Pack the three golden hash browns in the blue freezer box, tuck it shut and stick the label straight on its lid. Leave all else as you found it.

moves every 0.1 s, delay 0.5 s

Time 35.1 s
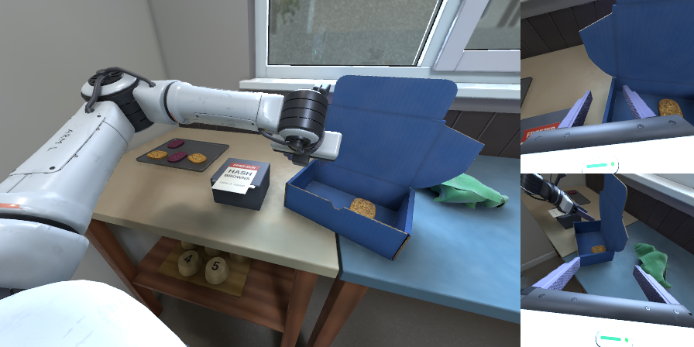C532 R606533295461561569587500549128e623549201 L526560366521563575596502471074e437516330 E534533

L441508529500482500500
L442508528500482500500e479509494
L442509528501482500500e483507494
L443509529501481500500e485508495
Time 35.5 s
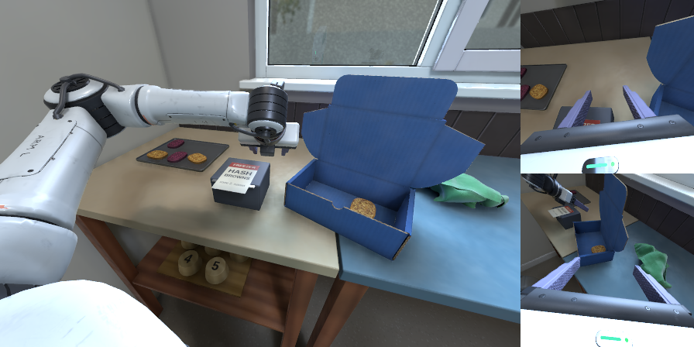C532 R606532295461561569587500549128e623549201 L500561379501563578600502497074e424519328 E534533

L443511529501481500500e488509496
L443512528501481500500e491508497
L444514526501481499500e493508498
L447514524501481499500e497508500
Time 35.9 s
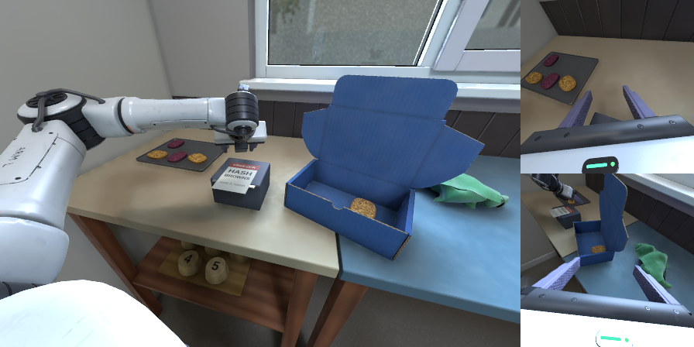C532 R606533295461561569587500549128e623549201 L474565391480563575597502524074e414524325 E534533

L458512518501484500500e500506501
L472508512501489500500e501503501
L486504506501495500500e502499501
Le500500500
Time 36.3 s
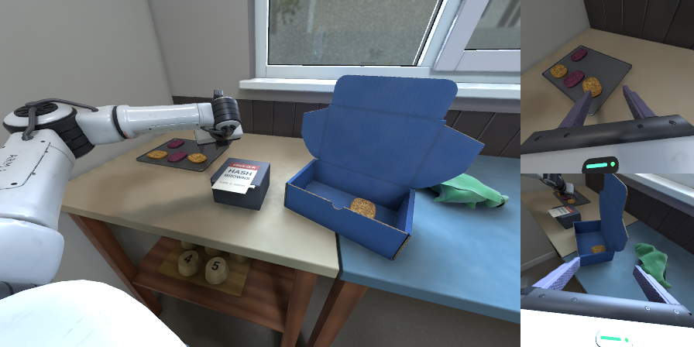C532 R606533295461561569587500549128e623549201 L449570404460562567586501551074e410528324 E534533

hold
hold
L499506501500499500506
L498512502500497500500
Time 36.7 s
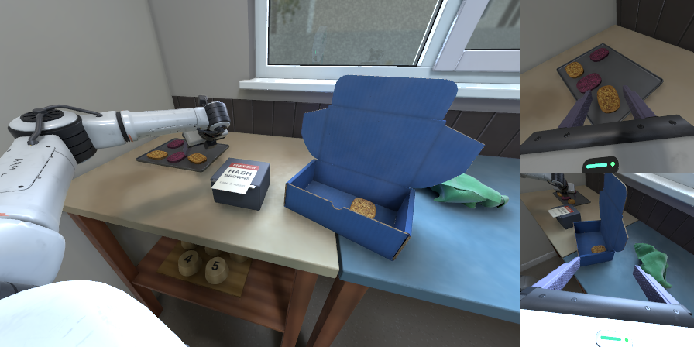C532 R606533295461561569587500549128e623549201 L436574409449562559576500565074e410529324 E534533

L497516504
L496517505500498500500
L495515504
L497511503
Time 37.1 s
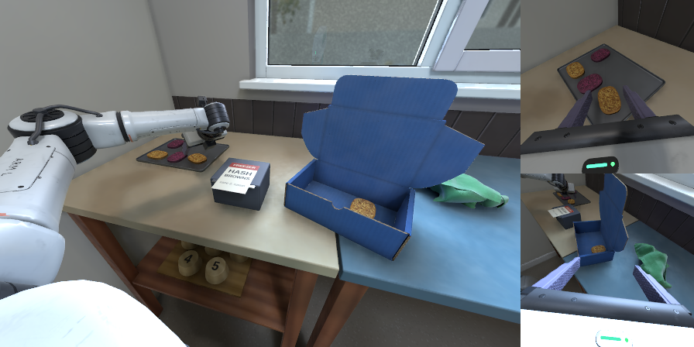C532 R606533295461561569587500549128e623549201 L435575409448562559575500566074e410530325 E534533

L498506502
hold
hold
hold
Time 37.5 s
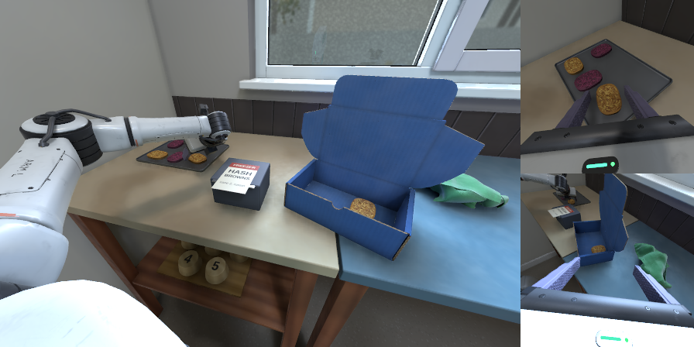C532 R606533295461561569587500549128e623549201 L434582411446562558573500568080e412532326 E534533

L500500500500500500475
hold
hold
hold
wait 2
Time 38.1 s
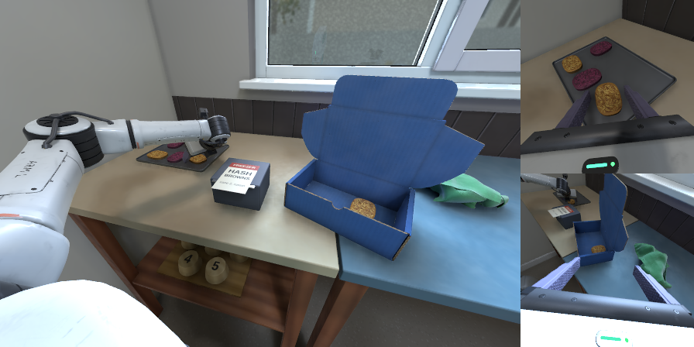C532 R606533295461561569587500549128e623549201 L433584412446562558573500568080e412532326 E534533

L500500500500500500494
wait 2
L503490499500501500500
L508480497500503500500
L517477493500506500500
L527478488499509499500
L541480483498514499500
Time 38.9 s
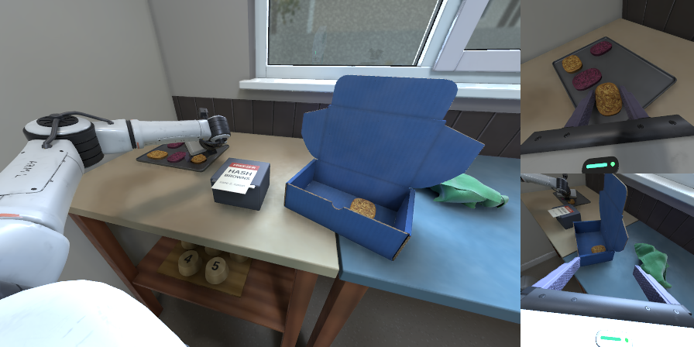C532 R606533295461561569587500549128e623549201 L433584412446562558573500568059e412532326 E534533

L552480479498517499500e504489500
L556480477498518499500e507487501
L556481475498518499500e509488502
L556483475497519499500e512489503
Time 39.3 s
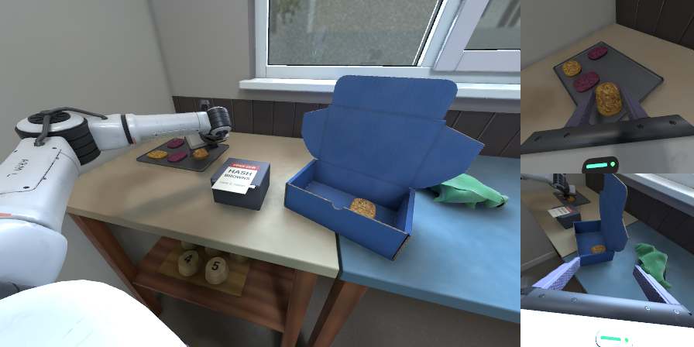C532 R606533295461561569587500549128e623549201 L440575409452562562579500561059e411530325 E534533

L557485475497519500500e514489504
L558488474497519500500e516489504
L559490473498519499500e518489504
L559493471498520499500e519491504
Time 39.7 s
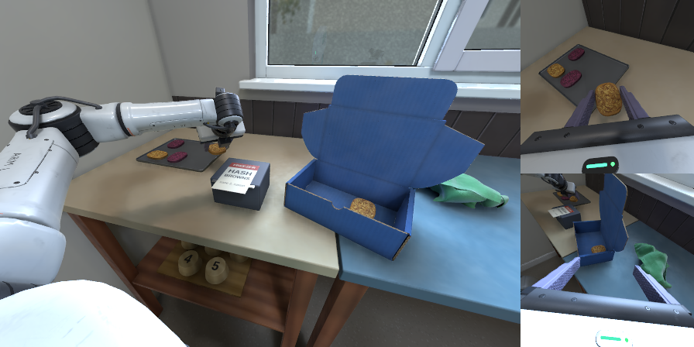C532 R606533295461561569587500549128e623549201 L464566399471565571592500538059e413525325 E534533

L558495470497520500500e521490504
L557496469497519500500
L556495468498519500500
L555496465498519500500
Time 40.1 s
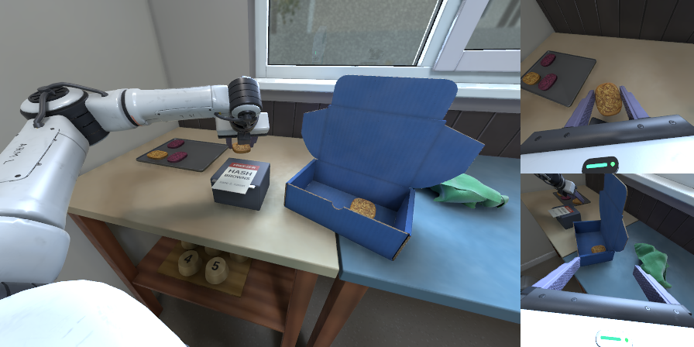C532 R606532295461561569587500549128e623549201 L489560388492567573599501511059e420520327 E534533

L554497464498518500500
L551501467498517501500e527493501
L547507471498517501500e525496501
L541515479498515500500e519504503
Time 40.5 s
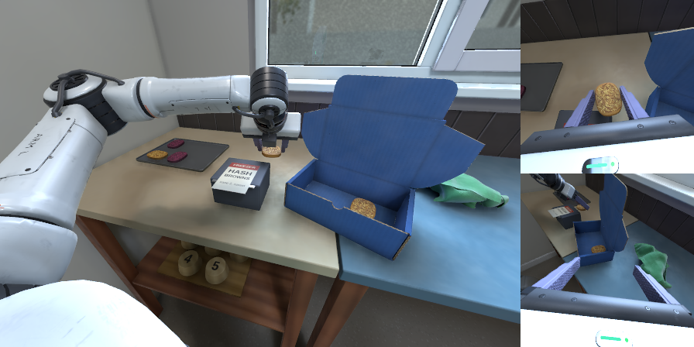C532 R606532295461561569587500549128e623549201 L514558374512570570598501481059e431516329 E534533

L535523486498514500500e515510504
L529532494498512500500e511515505
L524537499498510500500
L516535501499507499500
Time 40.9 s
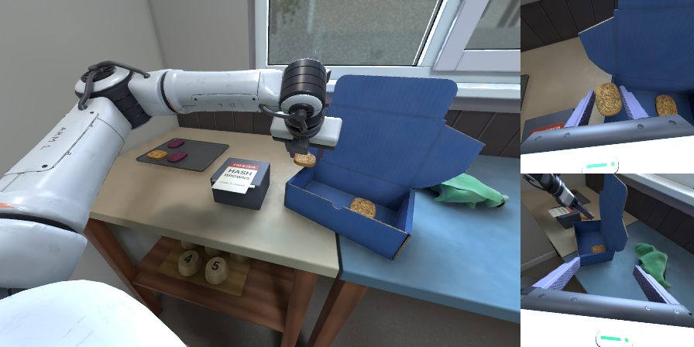C532 R606532295461561569587500549128e623549201 L536559360529572563590502457059e443514330 E534533

L509529502500504499500
L504521502
L502515502
L501508501
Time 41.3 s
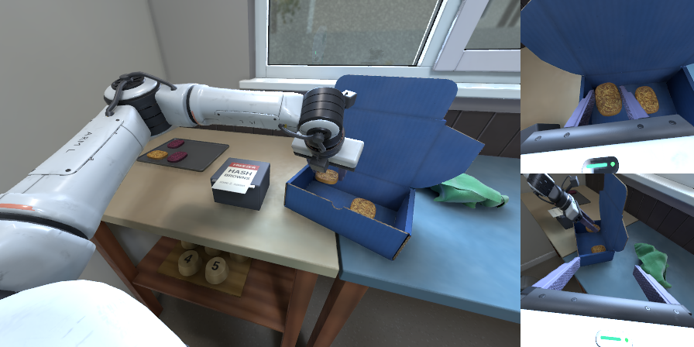C532 R606532295461561569587500549128e623549201 L550572356539574554581501441059e449520332 E534533

hold
L500500500
hold
L500500500500500500515
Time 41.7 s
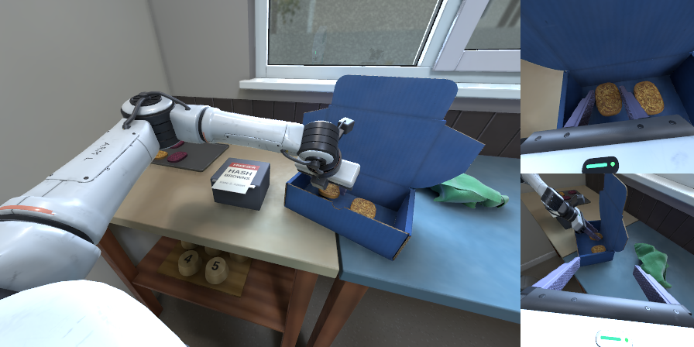C532 R606532295461561569587500549128e623549201 L552582357542574553579500438059e450525333 E534533

hold
hold
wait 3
L500498500
L498487498
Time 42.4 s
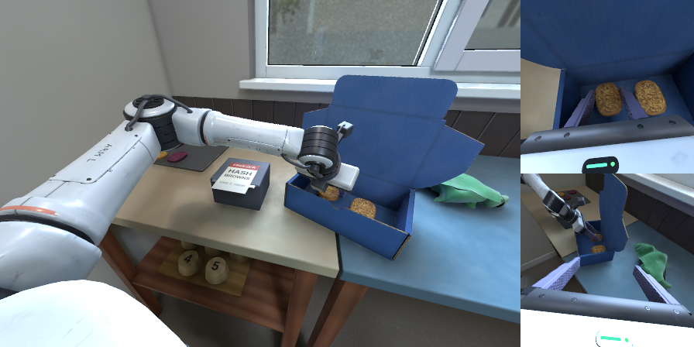C532 R606533295461561569587500549128e623549201 L553583357542574553579500438059e451526333 E534533

L495474495500498500500
L489462494501493500500e500477494
L484457496502489500500
L478463500503487500500
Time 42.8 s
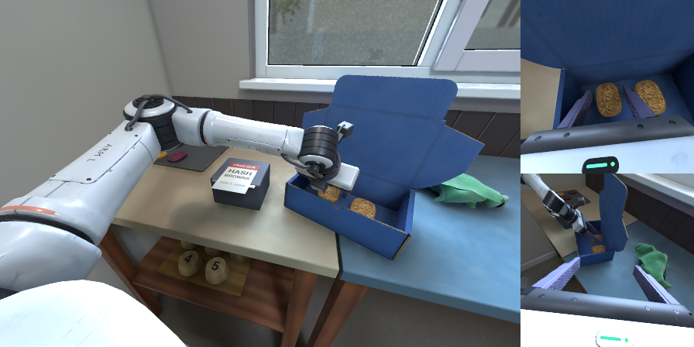C532 R606533295461561569587500549128e623549201 L553582357542574553579500438074e451526333 E534533

L472474506503486500500
L460483515502484500500
L450490522501483499500
L443496526501483499500e466499497
